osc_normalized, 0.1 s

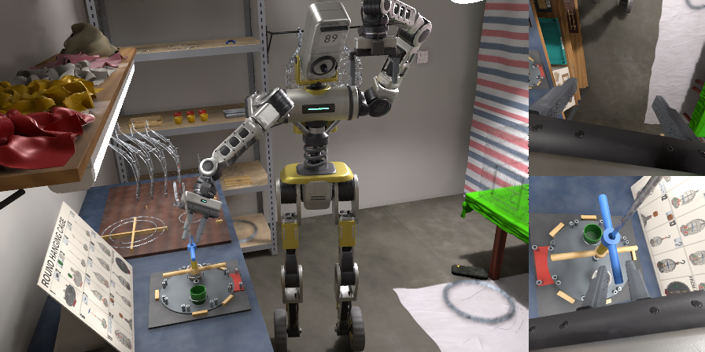R 587 -411 152, 61 -26 -75, 20 -86 47, 26. L 379 136 531, 0 0 -100, 0 100 0, 110. Base. Camera 1695 -151 791, -92 -3 -38, -1 100 -6

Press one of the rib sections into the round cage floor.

[-0.056, 0.010, 0.056, 0.000, 0.000, 0.000, 0.52, 0.000, 0.000, 0.000, 0.000, 0.000, 0.000, -1.00, 0.000, 0.000, 0.000]
